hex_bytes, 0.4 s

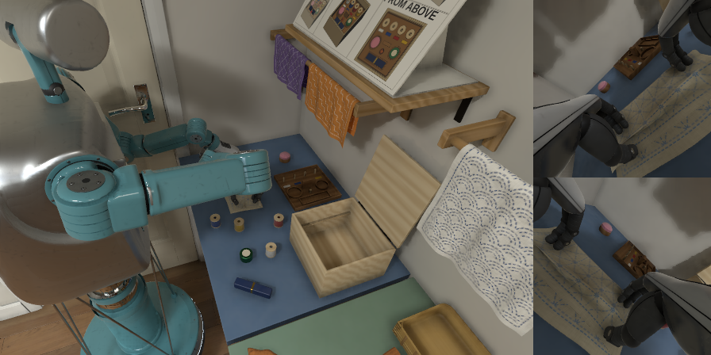R -63 792 770, 0 100 -2, 94 0 34, 47, tips 16 16 124, 21 78 125, 4 78 125. L -122 791 927, 1 100 1, -93 1 -36, 31, tips 16 -24 124, 22 -70 126, 4 -70 125. Base. Camera 807, 1 67 75, 100 -2 0

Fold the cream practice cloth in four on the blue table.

8027E180780080080060E7F77C18028018237FD8038347FE7FA81F7FB8008008008D77FF8357FC7F97D77FB7F87D57FA800800800
